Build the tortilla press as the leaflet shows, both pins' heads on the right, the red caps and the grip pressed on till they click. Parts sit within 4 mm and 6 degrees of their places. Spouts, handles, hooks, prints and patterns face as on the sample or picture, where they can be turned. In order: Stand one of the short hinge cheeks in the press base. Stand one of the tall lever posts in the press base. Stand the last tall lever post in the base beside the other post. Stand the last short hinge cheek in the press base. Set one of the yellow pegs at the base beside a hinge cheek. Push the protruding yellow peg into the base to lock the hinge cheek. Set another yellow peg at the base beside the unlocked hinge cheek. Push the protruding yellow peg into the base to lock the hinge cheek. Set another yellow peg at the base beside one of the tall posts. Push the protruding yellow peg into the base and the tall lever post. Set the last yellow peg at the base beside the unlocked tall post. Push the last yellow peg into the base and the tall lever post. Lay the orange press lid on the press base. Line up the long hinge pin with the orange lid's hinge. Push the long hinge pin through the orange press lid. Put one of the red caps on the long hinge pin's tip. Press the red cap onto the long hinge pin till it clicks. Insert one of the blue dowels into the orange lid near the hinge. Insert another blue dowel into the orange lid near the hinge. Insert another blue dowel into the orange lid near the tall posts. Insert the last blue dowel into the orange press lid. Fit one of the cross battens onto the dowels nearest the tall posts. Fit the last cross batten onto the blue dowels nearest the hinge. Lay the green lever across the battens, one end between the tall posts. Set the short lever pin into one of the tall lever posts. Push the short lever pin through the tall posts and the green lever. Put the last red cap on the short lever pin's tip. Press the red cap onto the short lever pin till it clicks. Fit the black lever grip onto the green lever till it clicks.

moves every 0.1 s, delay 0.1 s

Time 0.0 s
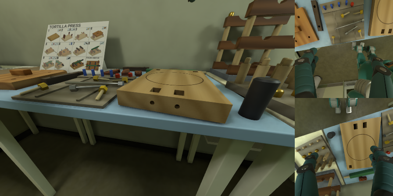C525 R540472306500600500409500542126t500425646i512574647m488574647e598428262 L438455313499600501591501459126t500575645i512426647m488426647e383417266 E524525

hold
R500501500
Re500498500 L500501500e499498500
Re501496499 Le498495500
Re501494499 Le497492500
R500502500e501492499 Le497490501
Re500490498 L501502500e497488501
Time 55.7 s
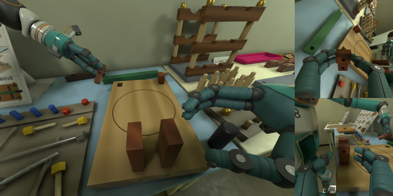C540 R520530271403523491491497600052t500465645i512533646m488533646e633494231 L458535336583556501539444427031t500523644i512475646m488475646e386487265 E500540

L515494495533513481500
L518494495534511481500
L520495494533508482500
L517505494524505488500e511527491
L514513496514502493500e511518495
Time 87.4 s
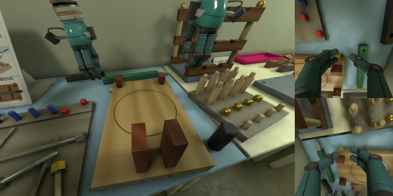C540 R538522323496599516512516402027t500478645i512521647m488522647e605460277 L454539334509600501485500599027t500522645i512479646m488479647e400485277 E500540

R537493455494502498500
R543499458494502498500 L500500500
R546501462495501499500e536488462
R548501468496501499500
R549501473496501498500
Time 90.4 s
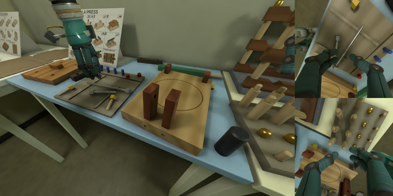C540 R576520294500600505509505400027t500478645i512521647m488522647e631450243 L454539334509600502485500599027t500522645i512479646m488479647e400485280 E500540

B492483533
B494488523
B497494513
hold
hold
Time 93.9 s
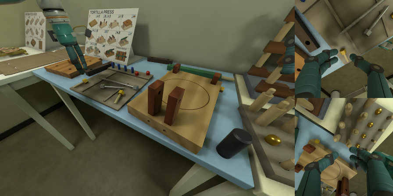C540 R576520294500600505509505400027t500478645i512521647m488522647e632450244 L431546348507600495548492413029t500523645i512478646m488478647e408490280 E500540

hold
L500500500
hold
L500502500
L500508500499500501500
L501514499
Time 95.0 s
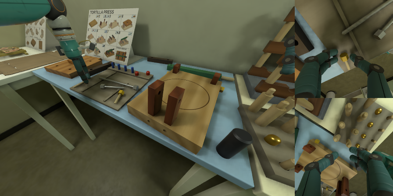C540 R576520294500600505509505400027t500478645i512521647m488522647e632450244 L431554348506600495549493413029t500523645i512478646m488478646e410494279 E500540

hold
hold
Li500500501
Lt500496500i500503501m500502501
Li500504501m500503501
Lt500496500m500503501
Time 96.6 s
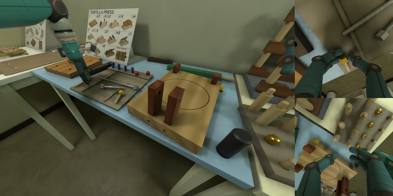C540 R576520294500600505509505400027t500478645i512521647m488522647e632450244 L431555348505600496549494413015t500519645i512492647m488483646e410494279 E500540

Lt500492498i500505498m500505499
Lt500483493i500510494m500512496
Lt500478490i500514492m500517494
Lm500517494
Li500506497m500519493
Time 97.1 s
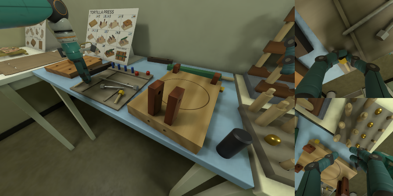C540 R576520294500600505509505400027t500478645i512521647m488522647e632450244 L431555348505600495549493413002t500512643i512503642m488484645e410494279 E500540

Li500503499m500520493
Li500502500
hold
L500502498
L500494498
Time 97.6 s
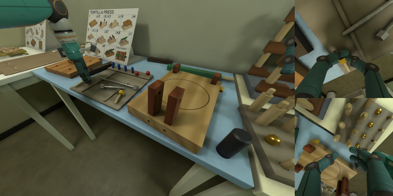C540 R576520294500600505509505400027t500478645i512521647m488522647e632450244 L431555348505600495549493413001t500512643i512504642m488483646e410494279 E500540

L500484499
L500476500t500483492i500503499m500522491
L500476500t500484493i500506497m500521492e494488502
L500486500e496491502
hold
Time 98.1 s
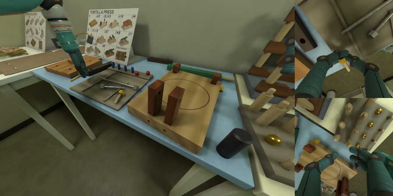C540 R576520294500600505509505400027t500478645i512521647m488522647e632450244 L431545348506600495549493413001t500512644i512504642m488483646e407490280 E500540

hold
B500500501
L500500500 B496495510
Lt500483492i500506497m500522491 B490488527
B484479545
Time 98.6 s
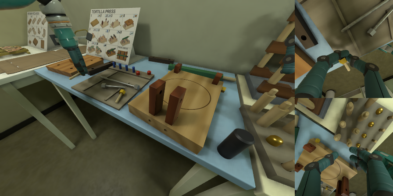C540 R576520294500600504509504400027t500478645i512521647m488522647e632450244 L431545348506600495549492413001t500512644i512505642m488484647e408490279 E500540

B479473556
B478471560
B479474557
B483479547
B489486530
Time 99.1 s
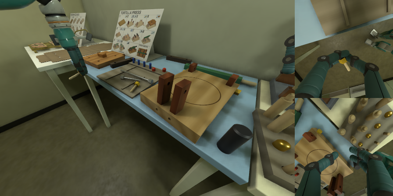C540 R576520294500600505509505400027t500478645i512521647m488522647e631450244 L431545348506600495549493413001t500512644i512505642m488484647e407490282 E500540

B496495512
hold
hold
hold
hold
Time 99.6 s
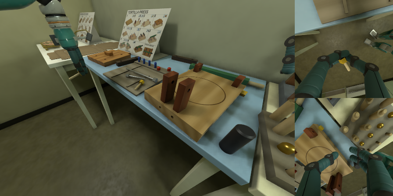C540 R576520294500600505509504400027t500478645i512521647m488522647e632450244 L431545348506600495549492413001t500512644i512505642m488484647e408490279 E500540

hold
hold
hold
hold
hold
R497503512500503500500 L510501491500505500500
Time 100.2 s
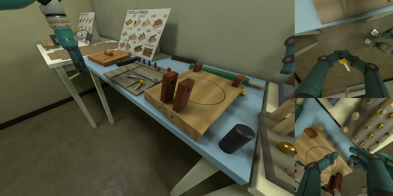C540 R576520294500600505509505400027t500478645i512521647m488522647e632450244 L431545348506600495549493413001t500512644i512505642m488484647e408490280 E500540

R493507526500509501500 L521502481501511499500m500523490
R491510536499522502500 L528503475502524498500
R491511542498534502500 L530503473503536498500
R493511541498539502500 L529503474504541498500
R495511537498540502500 L526502476504542498500
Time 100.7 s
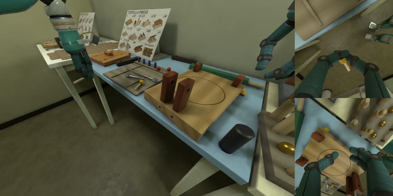C540 R572524311499600502471502404027t500478645i512521647m488522647e624457259 L444546337506600497508496400000t500512644i512505642m488484646e403495275 E500540

R498511533499540502500e484508521 L524501478504542498500
R499511531499541501500e484507518 L523502480504542498500
R501511530498541501500e484509517 L521503481504542499500
R502510530498541501500e483509517 L521501482504542499500
R503513528497540501500e482510517 L520503481503542499500
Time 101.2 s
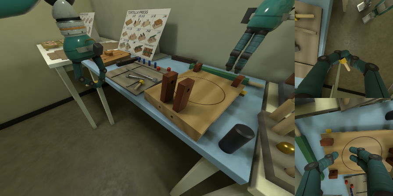C540 R572530329497600500412498452027t500478645i512521647m488522647e615462269 L457547326507600500434505425000t500512644i512505642m488484646e401497273 E500540

R504511529497540501500 L520501482504542499500
R506511529497541500500 L520501483505541500500
R507514529497541500500 L520502482505541500500
R510514530497540499500 L520501482504542500500
R513515530497539499500 L519502482504541501500
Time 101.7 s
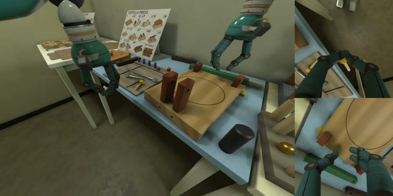C540 R576537346495600496406496534027t500478645i512521647m488522647e603469279 L469548315508600503400508503000t500512644i512505642m488484646e402496274 E500540

R516516525498534499500 L518502484504536501500
R519516519498529499500 L516501486503530500500
R520517516498525499500 L515501487503528500500t500484493m500523489
R512521508498518499500 L518502484504532501500
R503525501499510499500 L522502480505538502500
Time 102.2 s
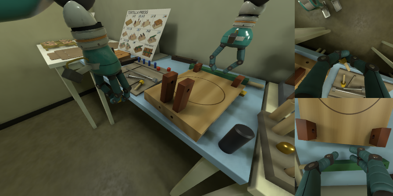C540 R584545356493600495434499575027t500478645i512521647m488522647e587476285 L478549308509599505417505555001t500512644i512505642m488484646e405495276 E500540

R500518499500505500500 L527503477505541502500
R500507499 L531505476505541502500
L530509483504531502500
L526513491503520501500
L515510497501510500500
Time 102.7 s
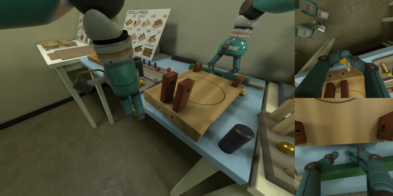C540 R584551356493600495439500579027t500478645i512521647m488522647e586479285 L493552297509599508469495595001t500513645i512505642m488484646e416496281 E500540

L505503499
hold
hold
R496500497501500499500 L501502502502501498500
R493500495 L504503504504503496500
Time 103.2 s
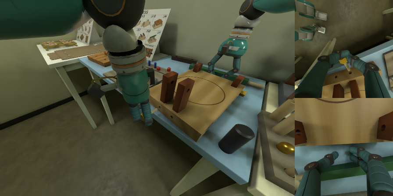C540 R583551355494600496439500579027t500478645i512521647m488522647e588479284 L496554297511599509475494597001t500513645i512505642m488484646e417496280 E500540

R496500495e510495498 L506502504503502497500
Re503496500 L506500505
R500499500 L507500506
L508500507
L510499508
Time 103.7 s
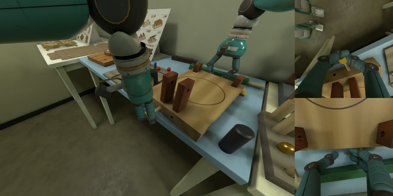C540 R582551354494600496439500579027t500478645i512521647m488522647e591477284 L500555300513599511477492597000t500512645i512505642m488484646e419497281 E500540

L511499508
L509499506
hold
hold
hold
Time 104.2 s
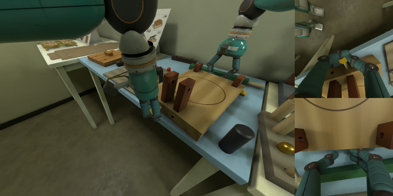C540 R582551354494600496439500579027t500478645i512521647m488522647e591477284 L502555302513599511477492597000t500512645i512505642m488484646e421497282 E500540

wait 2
Ri500500499 L501499501t500487495i500504498m500518493
L500499500t500496498i500502499m500506498
Lt500501500i500499500m500499500
Lt500502500i500498500m500498500
L500500500t500503500i500496500m500497500
Lt500504499i500495500m500497499
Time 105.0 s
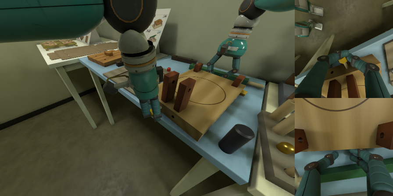C540 R582551354494600496439500579027t500478645i512521646m488522647e591477284 L502554302513598511477492597005t500515645i512504642m488481647e421497282 E500540

Lt500507500i500477503m500492500
Ri500500501 Li500471504m500491500
Li500469504m500494500
L499500499t500502501i500488502m500501500
L491500494500499500500i500499501m500505500
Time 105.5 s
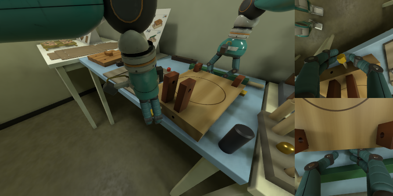C540 R582551354494600496439500579027t500478645i512522647m488522647e590477284 L501554301514598511477492597031t500522645i512474646m488474646e421497282 E500540

L484500489499496500500i500505500
L484499493496486502500t500501500i500504500m500504500
L488499501494476504500m500502500
L492499505493473504500
L494499506493475503500
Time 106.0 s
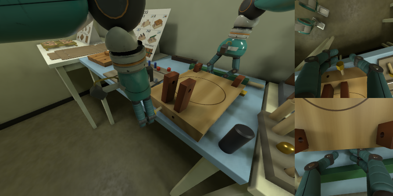C540 R582551354494600496439500579027t500478645i512522647m488522647e590477284 L494554300506600505445499583028t500523646i512478646m488478646e418498280 E500540

L500499506496485502500
Ri500500499 L505499507499495501500
L508500507
L508500507
L510499507
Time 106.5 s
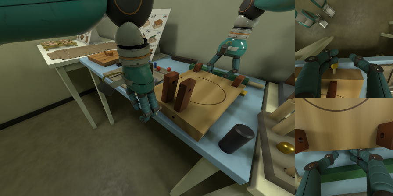C540 R582551354494600496439500579027t500478645i512522646m488522647e591477284 L496554302504600503438500578028t500523646i512478646m488478646e422498282 E500540

L510499507
R497500499 L510499507
L510500507
R496500498 L509499507
R495500497i500499500 L508499507
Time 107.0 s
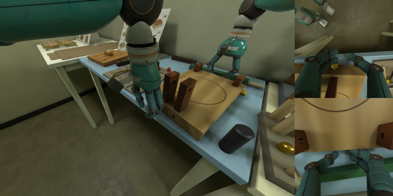C540 R582551354495600496440500580028t500478645i512522646m488522647e591477283 L500554306504600503438500578027t500523646i512478646m488479646e426497283 E500540

R493500496 L509499506
R490500494 L509499506
R488500493i500498500 L508500506
R486501493 L509499507m500499501
R485501493i500496500
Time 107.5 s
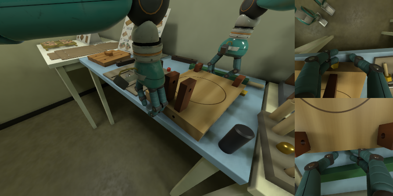C540 R583551353496600497442500581029t500478645i512524647m488522647e594477282 L501554306503600502439500579027t500523646i512478646m488479646e429497283 E500540

hold
Ri500495499
Ri500495499
R485502494498495503500i500494499 Lm500498502
hold
Lm500498501
R486502496i500494498 L506499505t500496499i500502500m500501500
R488502497 L504499503t500493498i500505499m500504499
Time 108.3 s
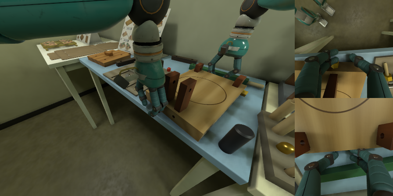C540 R583551353496600497442500581028t500478645i512522647m488522647e594477282 L501554306503600502439500579027t500523645i512478646m488479646e428497283 E500540

R491502499 L502499501t500491497i500506498m500506498
R494501500 L499499500t500501501i500500501m500500501
R496501501 L497499499i500498501
R498500501 L497499499m500498501
Ri500499500
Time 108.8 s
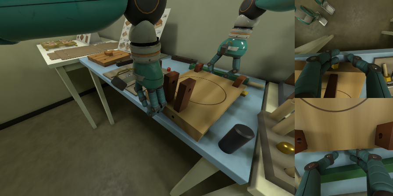C540 R582551354494600496439500580025t500478645i512518646m488522647e591477284 L500554306504600503438500578023t500520645i512481646m488479647e426497283 E500540

Ri500501500 L500499499t500501500
R503497502i500502500 L495491496500498500500t500501500
R508492506 L488481493500494500500
R509483507i500503501 L481475493499481499500m500501500
R506480505 L476474495497467499500
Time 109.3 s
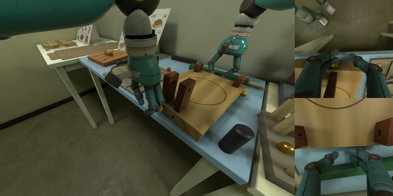C540 R584547356494600496439500579026t500478645i512520646m488522647e588476285 L495547303505600504428501569025t500521646i512480646m488479647e421496282 E500540

R504487503 L475478498497461499500
R502496501 L477483503497460499500
R500500500 L481489509497459499500e486494498
L486492515497459499500e489486502
L491495520497459499500e496490503
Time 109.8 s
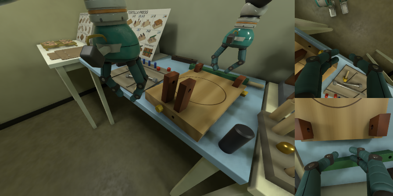C540 R585543357494600496439500579027t500478645i512521647m488522647e588474285 L484538306505600502400505501024t500521646i512480646m488480647e413492281 E500540

L494497523497459499500
L497499523497460499500
L499499522497460500500
L501500522497459500500
L503500522497459500500
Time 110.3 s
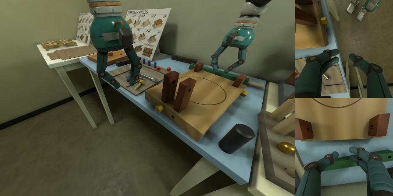C540 R585543357494600496439500579027t500478645i512521647m488522647e588474285 L482537319506600499428504430024t500521646i512480646m488480647e416493282 E500540

L504500522497460500500
L505500522497460500500
L507500523497459500500
L509500523497459501500
L510500524498460501500
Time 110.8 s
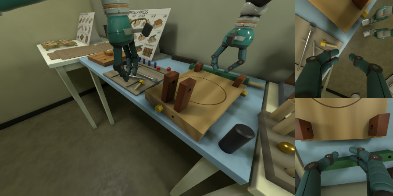C540 R585543357494600496439500579027t500478645i512521647m488522647e588474285 L486537331507600497497497400024t500521646i512480646m488480647e427493285 E500540

L512500525498460501500
L514504528497459501500
L515510528497462501500
L512518520499475500500
L507523511500488500500
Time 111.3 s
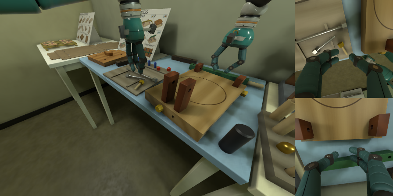C540 R585543357494600496439500579027t500478645i512521647m488522647e588474285 L492540343507600496558492419024t500521646i512480646m488480647e444490287 E500540

L502516505500495500500
hold
L500500500
hold
L500502500
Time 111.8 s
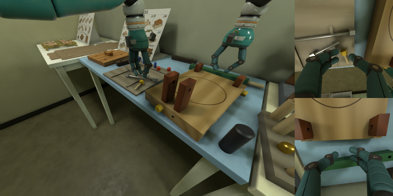C540 R585543357494600496439500579027t500478645i512521647m488522647e588474285 L493546345507600496564492423024t500521646i512480646m488480647e446490287 E500540

L500508500500501500500
L501515499
L501517499
L500514499
L500513499
